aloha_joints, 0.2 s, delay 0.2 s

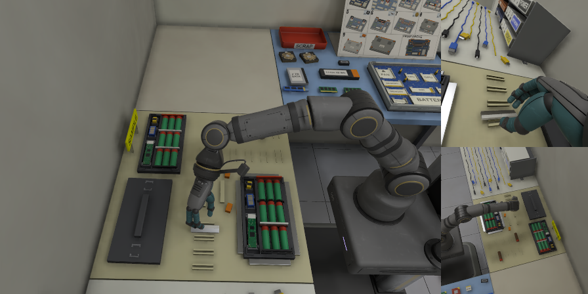R joints 8 39 11 70 34 60 -60, 579 114 846, -18 15 -97, 63 78 1, 26, tips 13 20 104, 20 58 105, 6 58 105. Torso joints 382. Base. Camera 566 480 1558, -3 -64 -76, -100 0 4
[0.135, 0.675, 0.199, 1.214, 0.588, 1.052, -1.050, 0.32, 0.013, 0.020, 0.104, 0.020, 0.058, 0.105, 0.006, 0.058, 0.105, 0.382, 0.000, 0.000, 0.000]

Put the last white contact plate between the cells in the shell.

[0.114, 0.439, 0.147, 1.649, 0.819, 0.578, -0.592, 0.32, 0.013, 0.020, 0.104, 0.020, 0.059, 0.105, 0.006, 0.058, 0.105, 0.382, 0.000, 0.000, 0.000]
